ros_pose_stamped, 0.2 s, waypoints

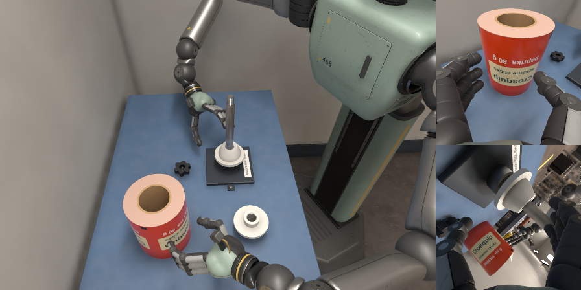R 422 -193 113, -2 86 -50, -67 36 65, 118, tips 0 -65 145, 23 65 147, 0 71 147, -23 65 147. L 644 126 153, 42 -86 -30, -90 -43 -4, 77, tips 0 48 145, 23 -47 147, 0 -47 147, -23 -46 147. Base. Camera 720 438 818, -30 -60 -74, -89 46 -1
right_pose: {position: {x: 0.4221, y: -0.1929, z: 0.1130}, orientation: {x: -0.315, y: 0.808, z: 0.468, w: 0.172}}
right_gripper: {position: 0.1182}
right_thumb: {thumb_x: 0.0000, thumb_y: -0.0651, thumb_z: 0.1450}
right_index: {index_x: 0.0230, index_y: 0.0651, index_z: 0.1469}
right_middle: {middle_x: 0.0000, middle_y: 0.0708, middle_z: 0.1469}
right_ring: {ring_x: -0.0230, ring_y: 0.0648, ring_z: 0.1468}
left_pose: {position: {x: 0.6436, y: 0.1260, z: 0.1525}, orientation: {x: 0.676, y: -0.439, z: 0.508, w: 0.304}}
left_gripper: {position: 0.0769}
left_thumb: {thumb_x: 0.0000, thumb_y: 0.0481, thumb_z: 0.1450}
left_index: {index_x: 0.0230, index_y: -0.0465, index_z: 0.1467}
left_middle: {middle_x: 0.0000, middle_y: -0.0465, middle_z: 0.1465}
left_ring: {ring_x: -0.0230, ring_y: -0.0465, ring_z: 0.1466}
base: {forward: 0.0000, left: 0.0000, turn_left: 0.000}

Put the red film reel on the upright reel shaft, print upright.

right_pose: {position: {x: 0.4511, y: -0.1905, z: 0.1098}, orientation: {x: -0.140, y: 0.834, z: 0.524, w: 0.105}}
right_gripper: {position: 0.1083}
right_thumb: {thumb_x: 0.0000, thumb_y: -0.0633, thumb_z: 0.1450}
right_index: {index_x: 0.0230, index_y: 0.0612, index_z: 0.1469}
right_middle: {middle_x: 0.0000, middle_y: 0.0618, middle_z: 0.1469}
right_ring: {ring_x: -0.0230, ring_y: 0.0602, ring_z: 0.1468}
left_pose: {position: {x: 0.6445, y: 0.1242, z: 0.1456}, orientation: {x: 0.676, y: -0.439, z: 0.508, w: 0.304}}
left_gripper: {position: 0.0775}
left_thumb: {thumb_x: 0.0000, thumb_y: 0.0483, thumb_z: 0.1450}
left_index: {index_x: 0.0230, index_y: -0.0467, index_z: 0.1466}
left_middle: {middle_x: 0.0000, middle_y: -0.0468, middle_z: 0.1465}
left_ring: {ring_x: -0.0230, ring_y: -0.0467, ring_z: 0.1466}
base: {forward: -0.0002, left: -0.0001, turn_left: 0.000}
